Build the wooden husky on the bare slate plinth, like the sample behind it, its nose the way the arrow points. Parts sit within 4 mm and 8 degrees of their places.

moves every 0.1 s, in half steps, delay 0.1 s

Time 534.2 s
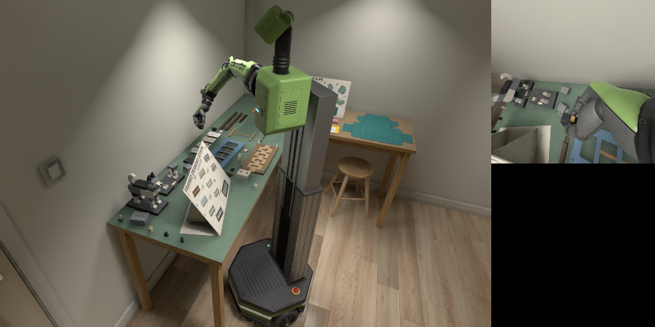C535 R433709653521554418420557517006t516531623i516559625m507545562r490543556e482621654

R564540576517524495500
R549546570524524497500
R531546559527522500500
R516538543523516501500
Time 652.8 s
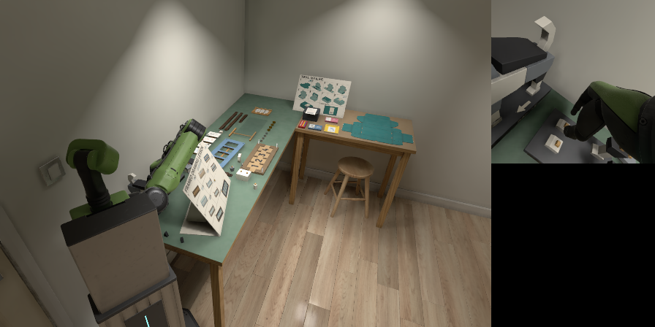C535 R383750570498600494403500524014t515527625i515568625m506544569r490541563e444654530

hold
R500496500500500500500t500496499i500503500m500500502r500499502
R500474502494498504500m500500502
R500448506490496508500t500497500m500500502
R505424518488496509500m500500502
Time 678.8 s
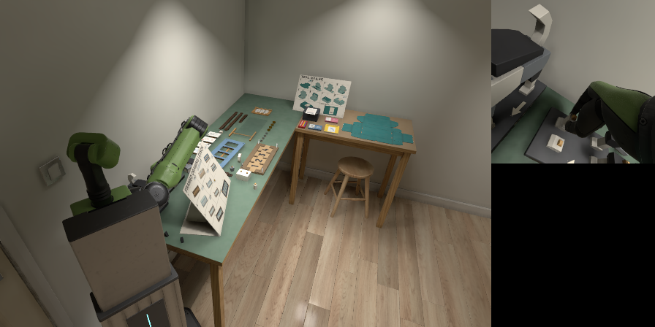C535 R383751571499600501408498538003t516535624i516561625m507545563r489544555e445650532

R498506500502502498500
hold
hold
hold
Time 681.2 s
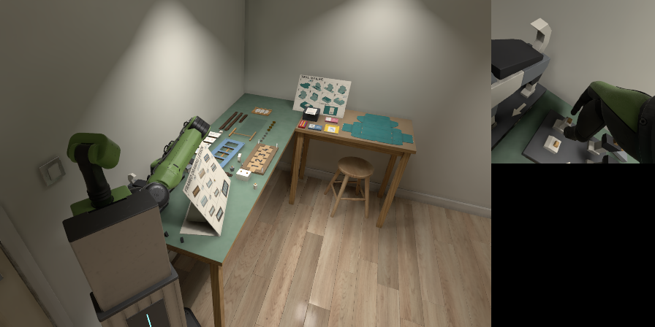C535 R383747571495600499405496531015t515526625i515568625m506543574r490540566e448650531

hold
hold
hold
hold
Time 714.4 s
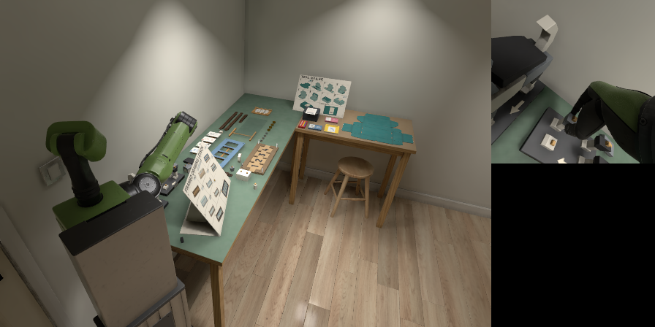C535 R383745570508599510406504535009t516530624i516564625m506545563r489543556e436642524

Rm500500506r501498506
Ri499503500r501497507
Rm500500506r501498506
Rt500499500m500499505r500499504
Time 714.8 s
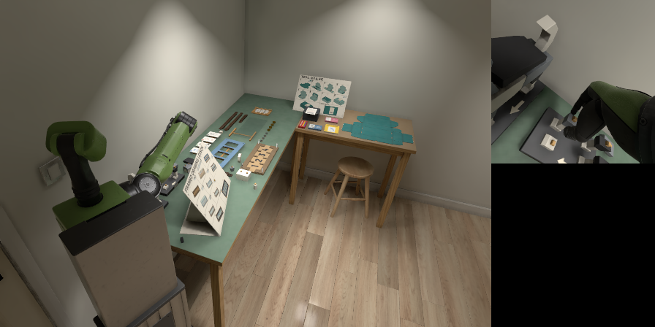C535 R383745570508599510406504535016t515525624i515569625m506544569r490540563e436642524

R500498500r500500503
R500492500500496502500m500499503
R502486500498494504500m500500502
R502480500497490506500
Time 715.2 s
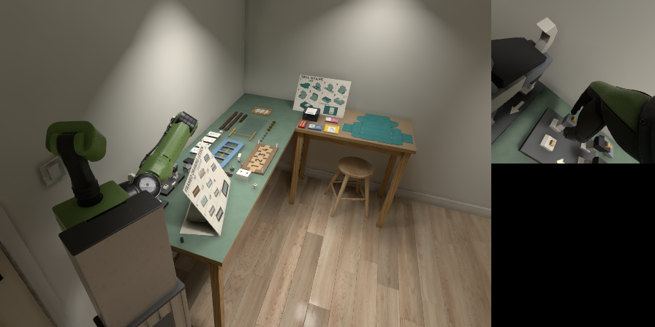C535 R383744570506599510406503533016t515525624i515569625m507543573r490540565e437642524

R502478500495488507500
R500476500495488505500
R500482500496492504500
R500490500
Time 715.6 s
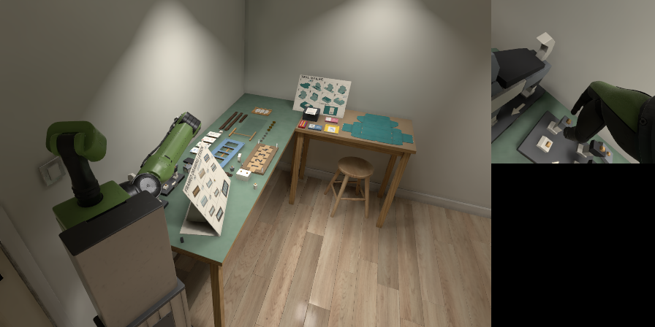C535 R383740570501600507403500526016t515525624i515569625m507543574r490540566e440642523

hold
R500498500500500500500
hold
R498486504498498502500t500499500i500501500
R495462511493496505500
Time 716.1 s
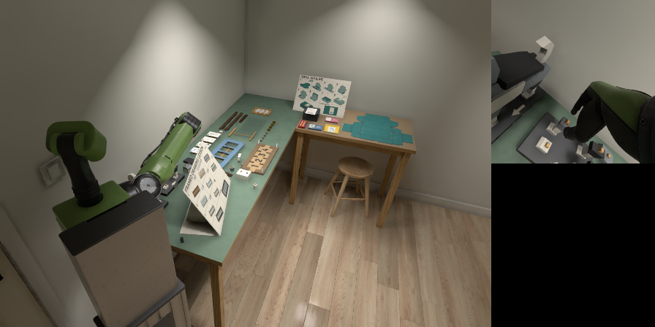C535 R383739571501600506403499525016t515525624i515569625m507543574r490540566e440642523

R494432517489494509500
R496406520484490512500t500499500
R502392514482488512500
R507390509480488512500
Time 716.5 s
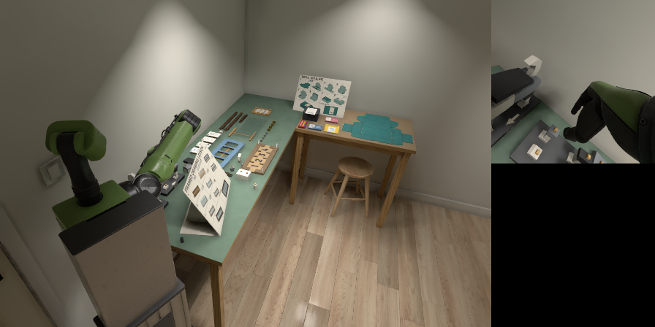C535 R382723574493600497402494519018t515524624i515570625m507543574r490540566e441637521

R514388504483488510500
R518390498483488508500
R525390493485488508500
R530394485485488506500
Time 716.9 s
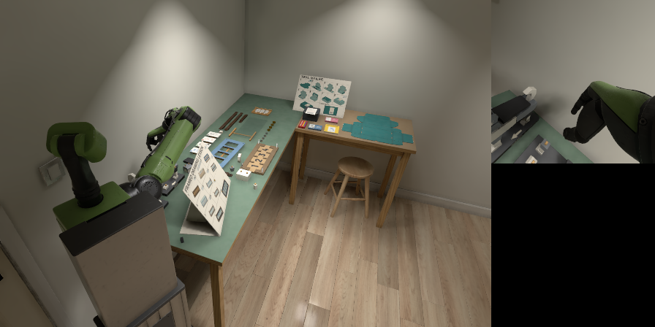C535 R384702575488598485401490513018t515523624i515570625m507543574r490540566e441634520

R528408483487490505500
R522434486490492503500
R513464489
R505486495
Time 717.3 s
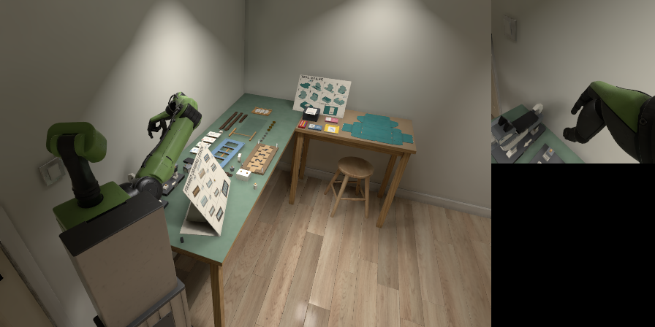C535 R390682571485596475401487506018t515523624i515570625m507543574r490540566e442630517

hold
hold
hold
R500500500500500500500 B494500506
B482500516
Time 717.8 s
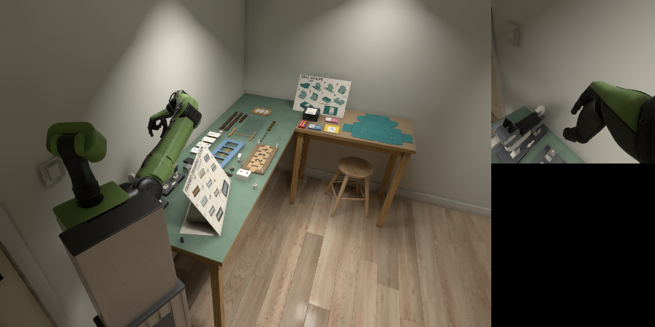C535 R390681571485596474401487506018t515523624i515570625m507543574r490540566e442630517

B469499530
R503496492 B458498541
R501496492 B449498550
B441497555
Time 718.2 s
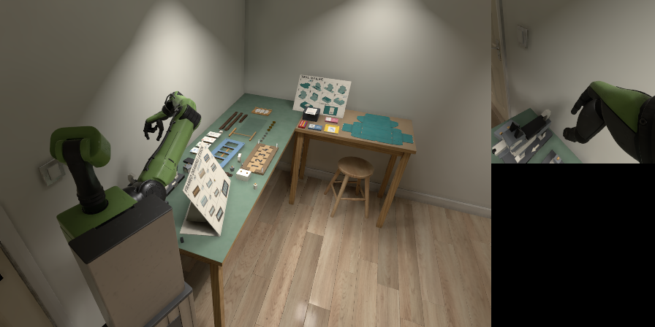C535 R386681563487596473401487499018t515523624i515570625m507543574r490540566e442630513

R500500498 B437496560
B434496562
B435496560
B438497557
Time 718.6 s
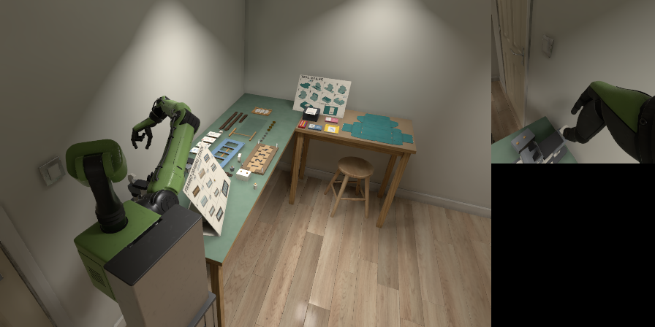C535 R379681541492596471403487481018t515523624i515570625m507543574r490540566e443630502

B444497552
B452498544
R498502504 B462498535
B474499524
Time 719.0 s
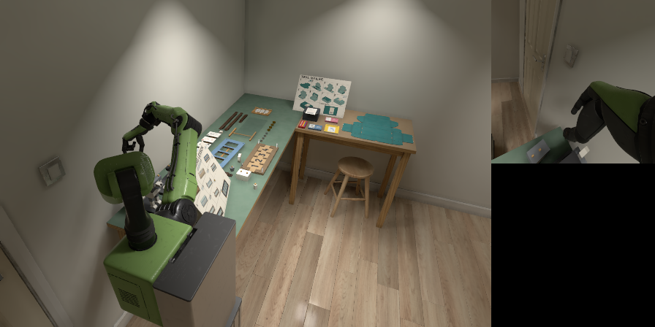C535 R376681521497596471407486466018t515523624i515570625m507543574r490540566e445630493

B487499512
R498502503 B495499504
B496499507
B491499516
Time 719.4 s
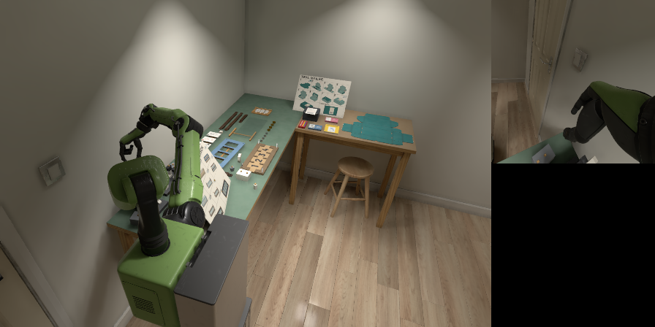C535 R377681516498596471408486462018t515523624i515570625m507543574r490540566e446630490

B485499524
R502496494 B479499531
B475499537
B471498544
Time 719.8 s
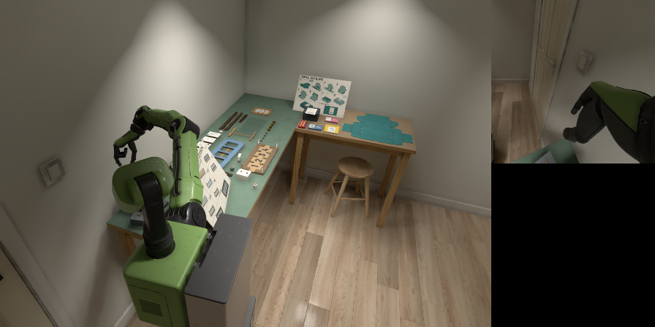C535 R372681508500596470411486456018t515523624i515570625m507543574r490540566e444630488

B467498550
B462498556
R503498497 B459497561
R503498497 B456497568
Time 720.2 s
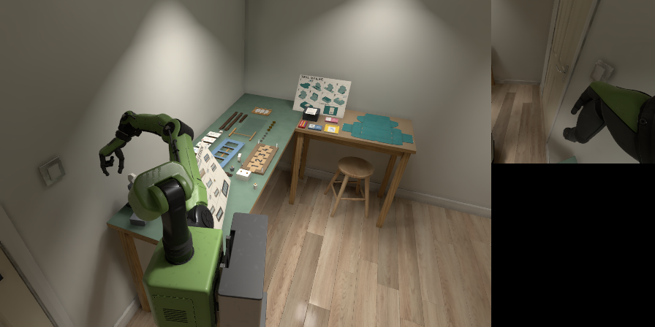C535 R364682488505596471420487441018t515523624i515570625m507543574r490540566e438630479

B453496572
B451496575
B449496579
B448496580
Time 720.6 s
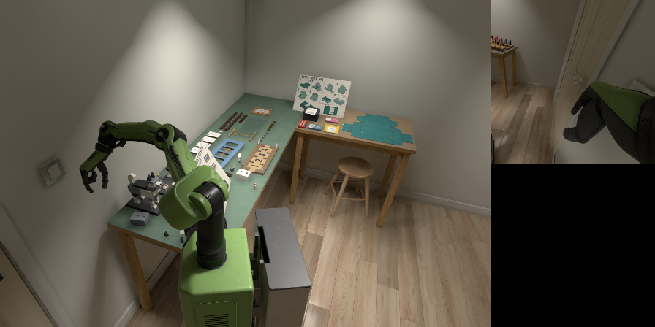C535 R360681464511596472433487427018t515523624i515570625m507543574r490540566e435630471

R500500500 B446495584
B446495585
B446495584
B447495582
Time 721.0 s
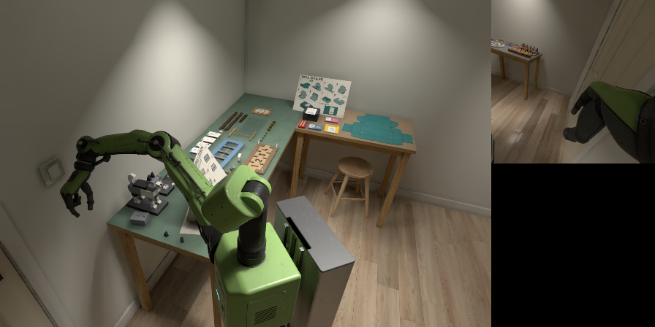C535 R362681433517596476453487413018t515523624i515570625m507543574r490540566e432630458

B447495581
B448495578
B450496574
B453496570
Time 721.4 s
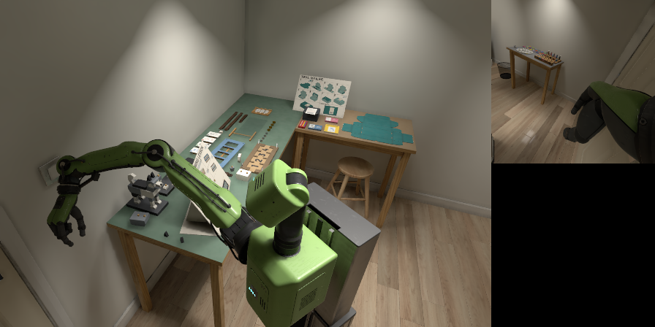C535 R373681399523596482479487403018t515523624i515570625m507543574r490540566e434630442

B456497566
B459497562
B462497556
R500500502 B466498550
